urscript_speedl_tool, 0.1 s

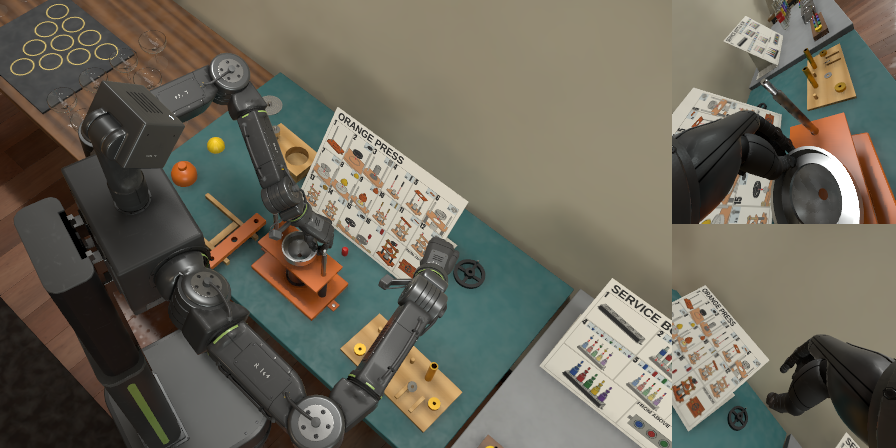R 259 1244 683, 16 91 39, 35 -42 84, 19, tips 12 18 104, 13 61 105, 5 36 62, -8 33 56, -18 33 50. L 23 1463 818, -3 100 -1, -97 -3 22, 0, tips 13 -33 104, 20 -44 105, 6 -42 105, -9 -36 47, -18 -35 43. Base. Camera 1622, 4 85 52, 100 -5 0

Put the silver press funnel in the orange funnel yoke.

speedl(in_tool([0.000, 0.000, 0.000, 0.00, 0.00, 0.00]), a=5) # right
rq_move(196) # right
set_thumb([0.000, 0.000, 0.000]) # right
set_index([0.000, 0.000, 0.000]) # right
set_middle([0.000, 0.000, 0.000]) # right
set_ring([0.000, 0.000, 0.000]) # right
set_little([0.000, 0.000, 0.000]) # right
speedl(in_tool([0.000, -0.004, 0.035, 0.00, 0.00, 0.00]), a=5) # left
rq_move(255) # left
set_thumb([0.000, 0.000, 0.000]) # left
set_index([0.000, 0.000, 0.000]) # left
set_middle([0.000, 0.000, 0.000]) # left
set_ring([0.000, 0.000, 0.000]) # left
set_little([0.000, 0.000, 0.000]) # left
set_base([0.000, 0.000, 0.00])
